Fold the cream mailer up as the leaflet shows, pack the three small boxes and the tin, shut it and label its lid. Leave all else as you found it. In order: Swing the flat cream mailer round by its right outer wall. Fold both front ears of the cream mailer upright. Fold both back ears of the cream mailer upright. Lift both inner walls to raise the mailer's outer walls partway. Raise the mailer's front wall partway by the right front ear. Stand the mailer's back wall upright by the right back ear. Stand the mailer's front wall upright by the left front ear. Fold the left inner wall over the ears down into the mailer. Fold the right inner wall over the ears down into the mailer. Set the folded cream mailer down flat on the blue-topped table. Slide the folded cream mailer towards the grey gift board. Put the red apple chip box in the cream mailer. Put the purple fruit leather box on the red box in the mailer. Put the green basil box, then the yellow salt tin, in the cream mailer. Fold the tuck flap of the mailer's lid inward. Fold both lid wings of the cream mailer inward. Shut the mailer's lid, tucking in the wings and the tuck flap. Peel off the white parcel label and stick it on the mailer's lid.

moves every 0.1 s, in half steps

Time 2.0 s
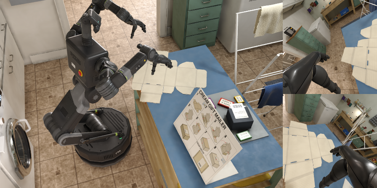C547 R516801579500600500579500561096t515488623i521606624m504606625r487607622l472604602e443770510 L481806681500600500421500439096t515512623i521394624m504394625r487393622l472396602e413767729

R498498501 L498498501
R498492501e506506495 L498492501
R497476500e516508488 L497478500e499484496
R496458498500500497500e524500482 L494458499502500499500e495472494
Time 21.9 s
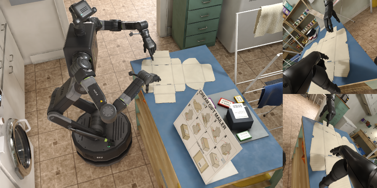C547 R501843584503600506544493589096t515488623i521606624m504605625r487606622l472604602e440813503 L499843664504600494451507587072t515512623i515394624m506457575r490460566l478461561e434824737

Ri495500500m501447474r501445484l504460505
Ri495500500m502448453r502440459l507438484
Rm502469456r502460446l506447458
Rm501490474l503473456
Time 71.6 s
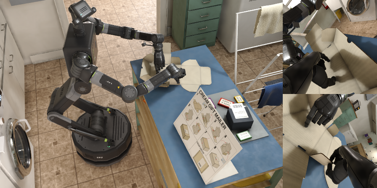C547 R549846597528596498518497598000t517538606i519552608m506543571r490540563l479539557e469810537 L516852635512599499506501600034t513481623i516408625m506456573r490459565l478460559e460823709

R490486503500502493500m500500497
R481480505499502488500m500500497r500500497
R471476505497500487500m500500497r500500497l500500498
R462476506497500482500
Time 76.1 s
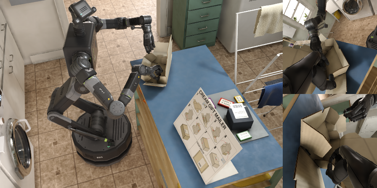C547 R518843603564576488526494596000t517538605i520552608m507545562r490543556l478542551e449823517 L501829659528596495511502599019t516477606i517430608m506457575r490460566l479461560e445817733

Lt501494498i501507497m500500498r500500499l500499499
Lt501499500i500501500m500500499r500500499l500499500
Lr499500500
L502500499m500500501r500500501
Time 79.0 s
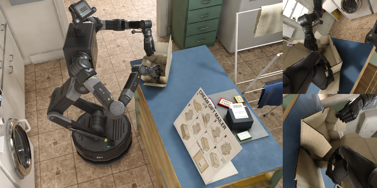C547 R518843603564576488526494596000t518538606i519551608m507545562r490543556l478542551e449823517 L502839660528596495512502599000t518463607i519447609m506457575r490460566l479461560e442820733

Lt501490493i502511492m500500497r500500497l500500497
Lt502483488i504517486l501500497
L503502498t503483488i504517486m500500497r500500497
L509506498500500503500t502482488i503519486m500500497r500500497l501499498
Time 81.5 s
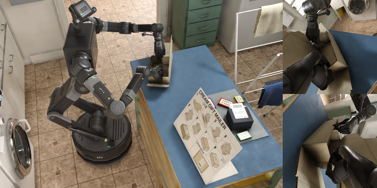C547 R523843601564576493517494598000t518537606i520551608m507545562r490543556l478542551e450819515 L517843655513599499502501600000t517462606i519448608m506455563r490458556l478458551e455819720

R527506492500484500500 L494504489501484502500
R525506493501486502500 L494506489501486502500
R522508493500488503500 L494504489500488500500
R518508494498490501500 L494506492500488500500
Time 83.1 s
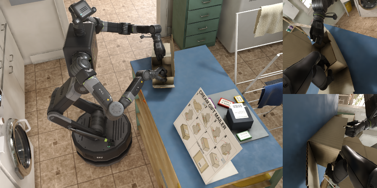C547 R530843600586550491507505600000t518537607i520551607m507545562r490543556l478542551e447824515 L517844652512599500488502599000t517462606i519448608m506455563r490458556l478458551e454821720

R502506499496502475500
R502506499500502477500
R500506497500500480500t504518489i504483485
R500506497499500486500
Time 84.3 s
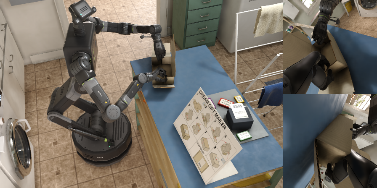C547 R531842600594532491508505600000t518537607i520551607m507545562r490543556l478542551e441830516 L517844652512599500488502599000t517462606i519448608m506455563r490458556l478458551e454821720

hold
hold
L501502502t503485491i503514490r500499500
L501498502t501495497i501505497r500499500
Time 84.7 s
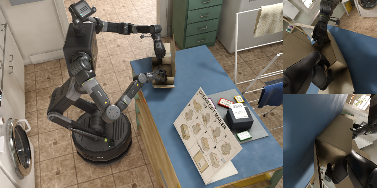C547 R531842600595531491508505600000t518537607i519551607m507545562r490543556l478542551e441831516 L517844652512599500488501599000t517462606i519448608m506455563r490457556l478458551e454821720

L500496500t500501500i500499500r500501500
Lt500502500r500501500e501494504
R500508497499500496500t503519488i504483486 Lt500502500i500498500
L500494500t500503500i500497500
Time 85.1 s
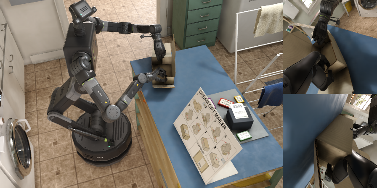C547 R531842600594531491508505600000t519537607i519551607m507545562r490543556l478542551e441831516 L517844652512599500487501599000t517464606i519447608m506455563r490458556l478458551e454820721

L497462500t500506500i499492500m500501502r500500501l500501501
L496424501t500509502i498488500m500501505r500502503l500500503
L496402508497500500500m500502507r500501506l501502505
L495402519493502500500t500502500m500501507r500501504l500501503
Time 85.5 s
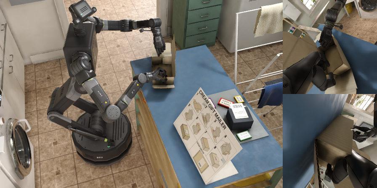C547 R531842600594531491508505600000t519537607i519551607m507545562r490543556l478542551e441831516 L517829653512599499488503599012t517473607i518435608m506457569r490460560l478460555e457815721

L493424543484504502500m500500506r500500503l501502504
L492450569474508505500r500500502l501501504
L493480596464510505500r500500502l501501503
L493500612456510506500m500500501r500500502
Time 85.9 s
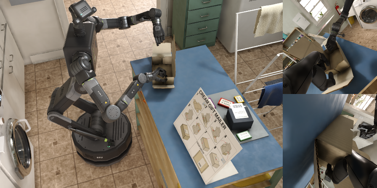C547 R531842600594531491508505600000t519537607i519551607m507545562r490543556l478542551e441831516 L515820668509597478493523597011t517471606i517434608m506456573r490460563l479461559e452813728

L493512622454512505500m500500501r500500502l500500501
L494516623454512505500r500500502
L494516613456512506500r500500502
L495514595464510505500
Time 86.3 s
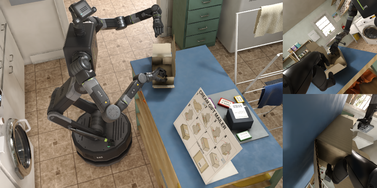C547 R531842600594531491508505600000t518537607i519551607m507545562r490543556l478542551e441831516 L514822691503585448499552585011t517471606i517434608m506457574r490460566l479461560e444817734

L497508552480506503500
L498504517
Ri504483487
L499500496
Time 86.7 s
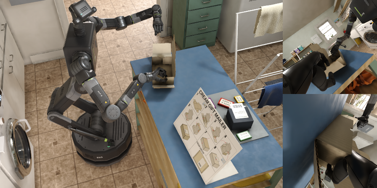C547 R531842600594531491508505600000t518537607i519551607m507545562r490543556l478542551e441831516 L514823696501582443500557582011t517471606i517434608m506457574r490460566l479461560e444817734

hold
L500498497500500500500t500501501i500499502m500500501
Lt501507509i499491510m499499511r500501505l500500501
Lt502518517i498477517m498490532r499499525l501502514
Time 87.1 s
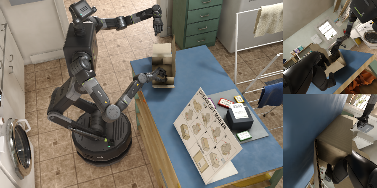C547 R531842600594531491508505600000t518537607i519551607m507545562r490543556l478542551e441831516 L514823696501582443500557582013t517473608i517432612m506457577r490460567l479461560e444817733

Lt501530516i501469514m498462547r497474550l499490538
Lt500530509i503473506m498441539r498442550l494458547
Lt498524501i503486500m499447519r499441530l492436529
Lt497513499i504492499m500474503r500456506l494448507
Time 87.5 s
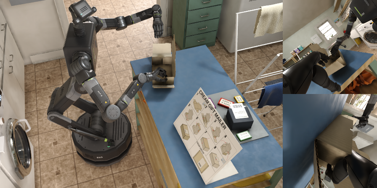C547 R531842600594531491508505600000t518537607i519551607m507545562r490543556l478542551e441831516 L514823696501582443500557582095t517509624i519398625m504399626r488406623l472413609e444817733

Lm500489499r500481498l499474495
Rt503520486 Lr500491499l500490495
hold
Lr500499500
L502504499t499491501i500504500m500504500r500504500l500504502
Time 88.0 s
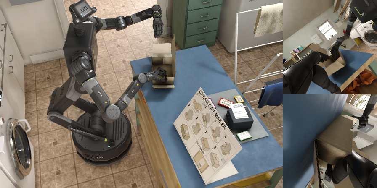C547 R531842600594531491508505600000t518537607i519551607m507545562r490543556l478542551e441831516 L514823696501582443500557582096t516512623i521396625m504393625r488393622l472398604e444817733

L506524498500502500500t499486501i500509500m500510500r500510500l500509504
L510544497501504502500t500484501i500511500m500512500r500511500l500511505
L507558492t500492500m500512500r500511500l500505502
L503558485t500494500i500508499m500511500r500511500l500502501e497516492
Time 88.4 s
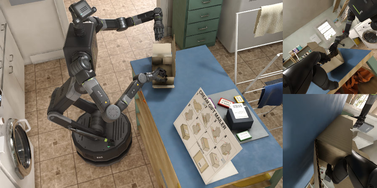C547 R531842600594531491508505600000t518537607i519551607m507545562r490543556l478542551e441831516 L515831696499582443501557582075t515496624i521408625m504406625r488405622l473410609e446819731

L499552473t500490500i500503500m500503500r500507500
L500534467t500497500m500501500r499500500l500499500
L499516463i500502500m500502500r500501500l499500500
L500496460497500500500t500503500i500502500
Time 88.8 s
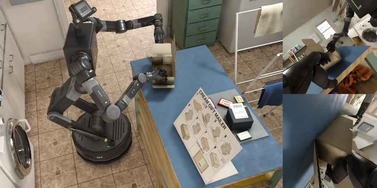C547 R531842600594531491508505600000t518537607i519551607m507545562r490543556l478542551e441831516 L515839691499582443501557582065t515490624i521411625m504410625r488410622l473410609e445823729

Ri504484488 L500478447487500500500
L498470436482500499500r500501500
L499466430484500499500l500498499
L500466427487500500500
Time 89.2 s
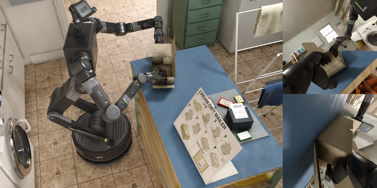C547 R531842600595531491508505600000t518537607i519551607m507545562r490543556l478542551e441831516 L515835679499577436501564577065t515493624i521413625m504413625r488412622l472412610e445827726

L500474424
L500482422l499496499e507512482
L499492420l499497499
L499502423l499497499
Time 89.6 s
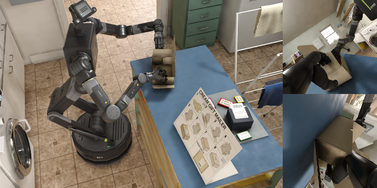C547 R531842600594531491508505600000t518537607i519551607m507545562r490543556l478542551e441831516 L515830662499574433501567574065t515493624i521413625m504413625r488412622l472411609e446829722

L499512430
L500520444
L499524463
L499526478t500501500m500499500
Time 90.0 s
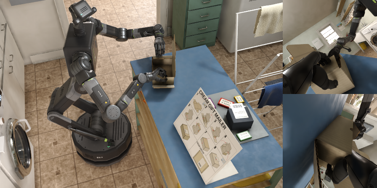C547 R531842600594531491508505600000t518537607i519551607m507545562r490543556l478542551e441831516 L515834650499574433501567574064t515493624i521413625m504413625r488412622l472410609e447833717

L501524484l501500500
L501524484506500501500t500498500i500501500m501500500r500502500l501502500
L499518488517500499500t500492500i500504500m500502500r500507500l500507500
L498512491527500499500t500491500i500505500m500503500l500506500
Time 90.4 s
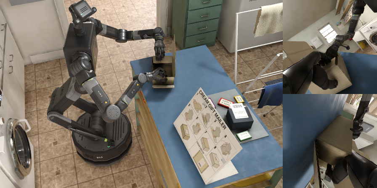C547 R531842600594531491508505600000t518537607i519551607m507545562r490543556l478542551e441831516 L515839648499577436501564577063t515491624i521414625m504413625r488415622l473413609e447834716

L499508496527500499500m500503500l500504500
L501506494526500501500t500494500i500505500m500504500r500504500l500503500
L499506496525500503500t500494500i500505500r500504500l500503500
L500506497526500505500i500505500m500504500r500504500l500503500
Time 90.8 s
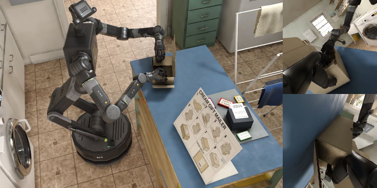C547 R531842600594531491508505600000t518537607i519551607m507545562r490543556l478542551e441831516 L515841648499588452501548588052t515485624i521419625m504417625r488421622l472419609e450830717

L500506497525500506500t501494499i500504500m500503500r500501500l500503500
L500506497522500509500i500504500m500504500r500502500l500504500
L502506499523502510500t501495499i500504500m500504500l500504500
L502506499523502510500i500504500r500502499l500503500
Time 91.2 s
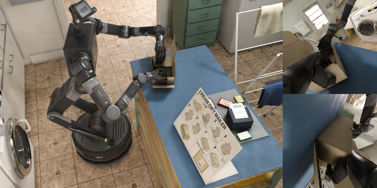C547 R531842600594531491508505600000t518537607i519551607m507545562r490543556l478542551e441831516 L515842648494594467499533595043t515480624i521423625m504421625r488423622l472423609e454825716

L502506499523502510500t500496500i500504500m500503500r500503499l500503500
Rt502520485i503484489 L502506499523502510500t500496500m500503500r500501500
L502504499523502510500t500496500i500503500m500503500l500503500e523472490
L501504502522502509500t500496500i500503500m500503500
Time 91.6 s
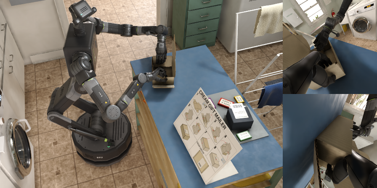C547 R531842600594531491508505600000t518537607i520551608m507545562r490543556l478542551e441831516 L515844649486598483499517599036t516476624i521426625m504425625r488424621l472426609e459820714

R500510497 L501504502522504509500i500503500m500503500r500501500l500503500
L501504502522504509500t500496500i500503500m500503500
L501502502522504509500i500504500m500503500l500503500
L501504504513502510500t500497500m500503500l500503500
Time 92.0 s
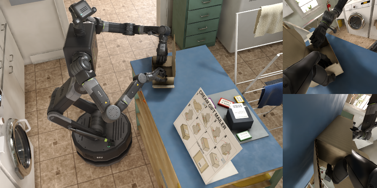C547 R531842600595531491508505600000t518538607i520551608m507545562r490543556l478542551e441831516 L515845650480598499501502600029t516472624i521429625m504427625r488425622l472429609e463816710

L502510506487496510500t500497500i500504500m500503500r500501500l500503500
L500518510470492510500t500497499i500504499m500504500
L499522511477494513500t500496499i500504499m500504500
L496518505493498513500t500496499i500504499r500501500
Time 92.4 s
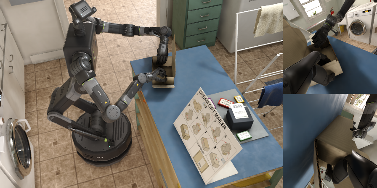C547 R531842600595531490508505600000t518538607i520551608m507545562r490543556l478542551e441831517 L515847650473595486497513599024t516469623i521432625m504430625r488426621l472431609e462818710

L496514501t500496499i500505499m500504499l500501500
L497508502t500495499r500501500
Lt500493498i500505499r500501500
Lt501492498
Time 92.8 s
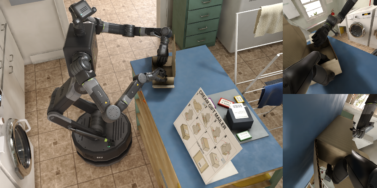C547 R531842600595531491508505600000t518538607i520551608m507545562r490543556l478542551e441831516 L515848650470594486497513599021t515468623i521433625m504431625r488427621l472431609e462819709

Lt501492498i500506499m500504499r500502500
Lt501491498l500502500
Lt501490497i500507498m500505499r500502500
L497506502500500503500t501489497i500508498m500505499r500502500
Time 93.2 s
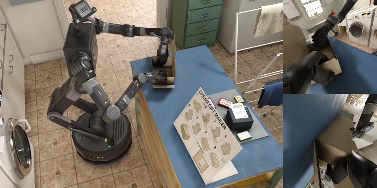C547 R531842600595531491508505600000t518538607i520551608m507545562r490543556l478542551e441831516 L515848650469594486497513599019t516467623i521434625m504432625r488429621l472431609e462819709

L496512505502502509500t501488496i499509498m500505499l500502500
L498514507503502510500t501488496m500505499r500502500l500502500
L496516508t501488497i499510498m500506499r500502500l500503500
L497518510502500503500t501488496i500510497r500502500
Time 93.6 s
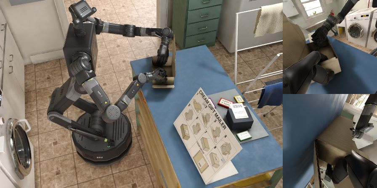C547 R531842600595531491508505600000t518538607i520551608m507545562r490543556l478542551e441831517 L514849651466593488498512599013t516463622i520436625m504434625r488431621l472433609e463818708

L496518511506500505500t501487496i500511497m501506499r500503499l500503500
L496520511509502505500t501486495i500512496m501506498
L496524511511502504500i500512496m501506498r500502500l500503499
L496528511509500505500t501487495i500513496m500506498r500501500l501503499
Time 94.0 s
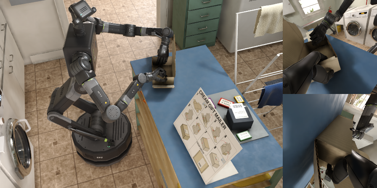C547 R531842600594531490509505600000t518538607i520551608m507545562r490543556l478542551e441831517 L515849652467594493500508600008t517460621i521438624m504437624r488434621l472435609e464817707

L496530508t500489496i500509498m500504499l501501500
L496534508t500492497i500507498r500501500
L496538508t499495499i499506499m500501500
L495538509t499498500i499504499
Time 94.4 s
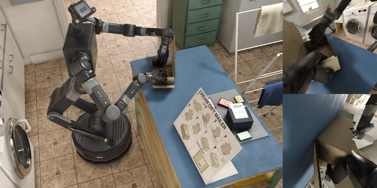C547 R531842600594531490509505600000t518538607i520551608m507545562r490543556l478542551e441831517 L515850652469595496502505600005t518459621i521439624m504439624r488435621l472437609e464816707

Lt498501501i500502500m500500501
L495534509500496513500t499500500i500501500
L495532506498496514500t501499499i501500500m500500499l501500500
L495530504497494515500m500500499r500499500l500499500
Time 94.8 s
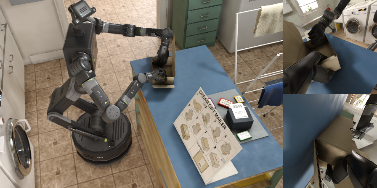C547 R530842600594531490509505600000t518538607i520551608m507545562r490543556l478542551e441831517 L515850652470595495502506600007t517461622i521439625m504439624r488435621l472437609e464817707

L494530502495494514500t501499499i500499499m500498499r500498500l500498500
L494526502495494514500t500498499i500499500m500499500r500499500l501499500
L494518502497494515500t500498499i500498500m500499500r500499500l501499500
L495514504i500499500l501499500
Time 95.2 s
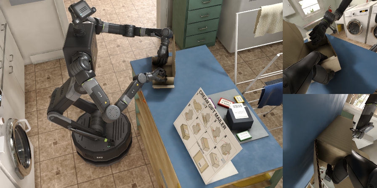C547 R530842600594531491508505600000t518538607i520551608m507545562r490543556l478542551e441831517 L515850651470595492500509600011t517464622i521438624m504437623r488434621l471436609e463818708

L495514504498496514500r500501500
Lr500502500
Lt501495498
Lt502495498
Rt501517488i502487492 Lt502494498
R503504498t501507496i501495497
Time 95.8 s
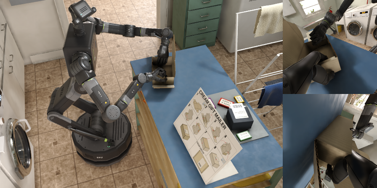C547 R530842600594531491508505600000t518538607i520551608m507545562r490543556l478542551e441831517 L515850651468594491500509600011t516464622i521438624m504437623r488435621l471435609e463818707

R503500498t500499500i500501500 Lt502493497
R503498498
Rt500498500i500502500 Lt502492497
Rt500497500i500502500
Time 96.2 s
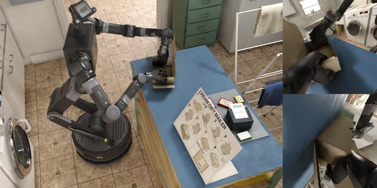C547 R531841599595531490509505599000t518536607i520553608m507545562r490543556l478542551e441831516 L515850651468594491500509600011t517463621i521438624m504437623r488435621l471435609e463818708

R500496500
R497466500502498499500t500493500i499509500m500499504r500499502l500499501 Lt502492497
R495428496504498502500t499490500i498514499m500499506r500498506l501498505 Lt503491497
R491408489510494510500t498488499i497517499r500499504l500498504 Lt502492498
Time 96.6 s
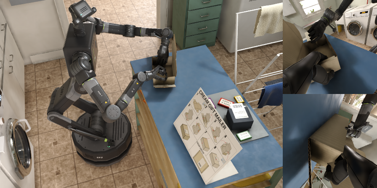C547 R530834599595531491508504600008t518530607i519561608m507544565r490542558l478541552e443828515 L515850651468594491500509600008t518461621i521438624m504437623r488435621l471435609e463818708

R489416476516490518500t499491501m500500506r500497504l501499506
R488440464522486529500t499496500m500500506r500498504
R486460455529482538500l501500504e482402433 Lt501495498
R487478454531484537500m500500503l500500502e475408441
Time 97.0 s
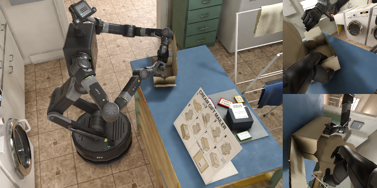C547 R527822593588548506499489599022t517522607i517573607m507544573r490539563l479540558e443810504 L515850651468594491499509600007t518460621i521437624m504437624r488435621l471435609e463818708

R491484456527488532500r500500502e472428454
R495492464525488529500e476462473 Lt501496498i500501500
R495490464525488529500e479492486
R494490459528486534500r500501501e477522493
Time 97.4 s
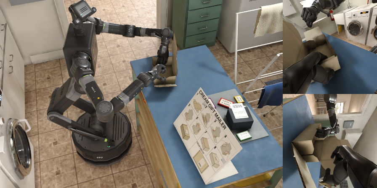C547 R525820586576561521496472596022t517522607i517573607m507544574r490539565l478539559e437801497 L515850651468594491499509600007t518460621i521437624m504437624r488435621l471435609e463818708

R490490457531482537500e480538500 Lt500497499
R489490453534480542500e486536505
R490490447537478545500
R491496446539478548500 Lt500497499
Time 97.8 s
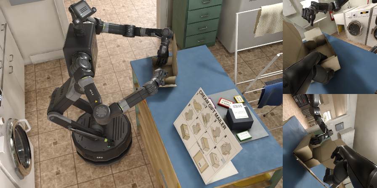C547 R522818575551572547495447585022t517522607i517573607m507544574r490540566l478539559e434807497 L515850651468594491499509600008t518460621i521438624m504437624r488435621l471435609e463818708

R494508449541478550500
R498522458541478550500 Lt500498499i499501500
R502536466539478548500e534552547
R503542475533480543500e534558554
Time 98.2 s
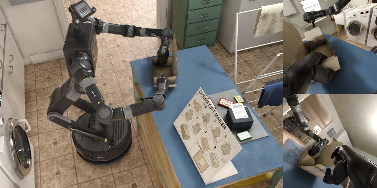C547 R520821566519565574505425565022t517522607i517573607m507544574r490540566l478539559e438815503 L515850651468594491499509600008t518461621i521438624m504437624r488435621l471435609e463818708

R504540482528484536500e533550553 Li500501500
R501528492518488524500e524530537
R500512500
R500502503500498503500 Li501501500
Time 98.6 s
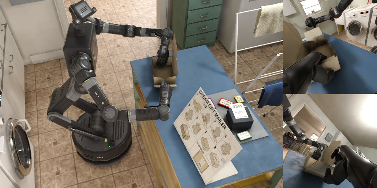C547 R520827563502555583514417554022t517522607i517573607m507544574r490540566l478539559e443822510 L515850651468594491499510600008t518461621i521438625m504437624r488435621l471435609e463818708

Lt500498500
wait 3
R500498503 Lt500499499
hold
hold
